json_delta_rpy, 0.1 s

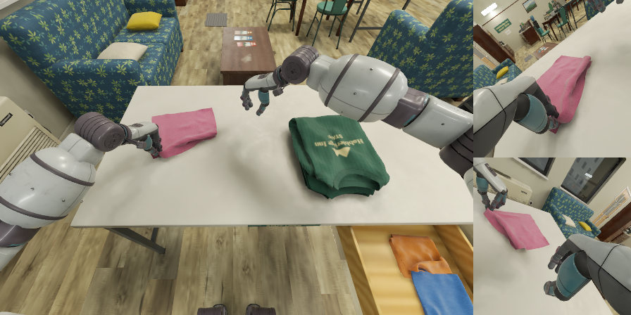R 780 -69 925, 4 5 -100, 64 76 6, 31, tips 21 33 153, 30 83 155, 6 84 155. L 641 316 837, 0 -1 -100, -99 17 0, 0, tips 20 -46 154, 31 -62 155, 6 -62 155. Base. Head 0 55. Camera 190 0 1426, 57 0 -82, 0 -100 0

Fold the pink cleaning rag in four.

{"left": {"position": {"x": -0.3, "y": 0.0, "z": -0.1}}}
